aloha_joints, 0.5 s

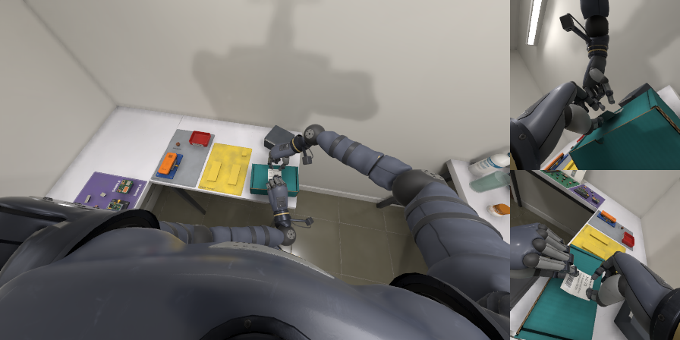R joints 55 21 -83 70 100 -55 -55, 478 -2 112, -17 1 -99, -4 100 1, 10, tips 15 29 124, 15 64 126, 6 44 74, -10 40 66, -22 39 60. L joints 8 -4 -74 62 -89 -95 107, 421 -9 107, 79 36 -50, -49 -12 -86, 6, tips 15 -32 125, 15 -62 125, 6 -44 74, -10 -40 66, -21 -39 59. Torso joints 877. Base. Head 12 62. Camera 113 13 767, 45 10 -89, 21 -98 0
[0.131, -0.063, -1.290, 1.085, -1.545, -1.662, 1.869, 0.07, 0.015, -0.032, 0.125, 0.015, -0.062, 0.125, 0.006, -0.044, 0.074, -0.010, -0.040, 0.066, -0.021, -0.039, 0.059, 0.965, 0.367, -1.455, 1.214, 1.739, -0.954, -0.968, 0.10, 0.015, 0.029, 0.124, 0.015, 0.064, 0.126, 0.006, 0.044, 0.074, -0.010, 0.040, 0.066, -0.022, 0.039, 0.060, 0.877, 0.000, 0.000, 0.000, 0.214, 1.089]

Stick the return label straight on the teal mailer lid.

[0.145, -0.063, -1.313, 1.076, -1.520, -1.675, 1.875, 0.08, 0.015, -0.030, 0.125, 0.015, -0.062, 0.125, 0.006, -0.044, 0.074, -0.010, -0.040, 0.066, -0.021, -0.039, 0.059, 0.964, 0.363, -1.455, 1.212, 1.737, -0.950, -0.968, 0.10, 0.015, 0.028, 0.124, 0.014, 0.065, 0.125, 0.006, 0.044, 0.074, -0.010, 0.040, 0.066, -0.021, 0.039, 0.060, 0.877, 0.000, 0.000, 0.000, 0.213, 1.089]
